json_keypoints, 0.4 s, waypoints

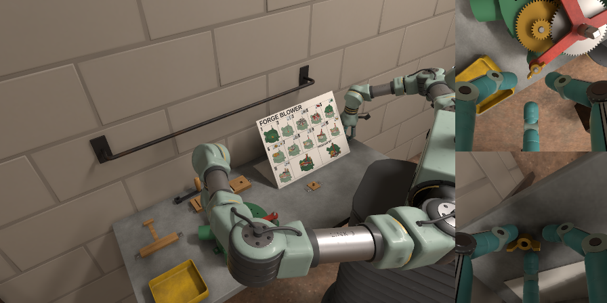R 431 -562 17, 13 -6 -99, -9 99 -7, 32, tips 0 -25 146, 20 11 146, -21 12 146. L 528 303 199, 0 -1 -100, -50 -87 1, 36, tips 0 26 146, 22 -13 147, -23 -13 147. Base. Camera 128 725 876, 51 -62 -59, -81 -57 -10
{"right": {"points": [416.3, -554.5, 135.6, 433.7, -587.5, 18.6, 428.8, -535.8, 14.9], "thumb": [0.0, -25.0, 146.1], "index": [20.0, 11.5, 145.7], "middle": [-20.8, 12.0, 146.1]}, "left": {"points": [527.8, 304.1, 319.4, 514.2, 278.9, 199.5, 542.0, 327.5, 199.2], "thumb": [0.0, 26.1, 146.5], "index": [22.3, -13.1, 146.6], "middle": [-22.5, -13.1, 146.8]}, "base": [0.0, 0.0, 0.000]}

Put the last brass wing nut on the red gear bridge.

{"right": {"points": [427.3, -560.0, 134.7, 426.9, -590.3, 15.4, 444.9, -538.0, 14.8], "thumb": [0.0, -25.3, 146.0], "index": [23.2, 13.6, 146.8], "middle": [-21.3, 11.8, 146.0]}, "left": {"points": [527.9, 304.1, 319.3, 514.3, 278.8, 199.5, 542.0, 327.3, 199.2], "thumb": [0.0, 26.4, 146.6], "index": [21.8, -12.5, 145.9], "middle": [-22.3, -12.9, 147.0]}}
